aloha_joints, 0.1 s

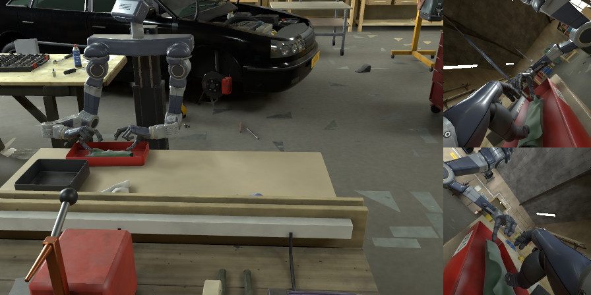R joints 77 19 -59 88 103 -95 -93, 411 -158 902, 28 71 -64, 0 67 74, 60, tips 15 9 124, 24 84 125, 6 84 125, -10 40 66, -21 39 59. L joints 88 -10 -82 101 75 -85 -91, 391 -32 900, 27 -71 -65, 0 67 -74, 60, tips 15 -9 124, 24 -84 125, 7 -85 125, -10 -41 66, -21 -39 60. Torso joints 559. Base. Camera 2220 527 1744, -90 -5 -43, -5 100 -1
[1.527, -0.172, -1.437, 1.761, 1.313, -1.486, -1.582, 0.63, 0.015, -0.009, 0.124, 0.024, -0.084, 0.125, 0.007, -0.085, 0.125, -0.010, -0.041, 0.066, -0.021, -0.039, 0.060, 1.344, 0.337, -1.022, 1.540, 1.806, -1.656, -1.621, 0.63, 0.015, 0.009, 0.124, 0.024, 0.084, 0.125, 0.006, 0.084, 0.125, -0.010, 0.040, 0.066, -0.021, 0.039, 0.059, 0.559, 0.000, 0.000, 0.000]

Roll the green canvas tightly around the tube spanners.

[1.584, -0.159, -1.510, 1.754, 1.326, -1.487, -1.555, 0.63, 0.015, -0.009, 0.124, 0.024, -0.084, 0.125, 0.006, -0.085, 0.125, -0.010, -0.041, 0.065, -0.021, -0.039, 0.060, 1.329, 0.357, -1.025, 1.540, 1.816, -1.665, -1.596, 0.63, 0.015, 0.009, 0.124, 0.023, 0.084, 0.125, 0.006, 0.085, 0.125, -0.010, 0.040, 0.066, -0.022, 0.039, 0.059, 0.559, 0.000, 0.000, 0.000]
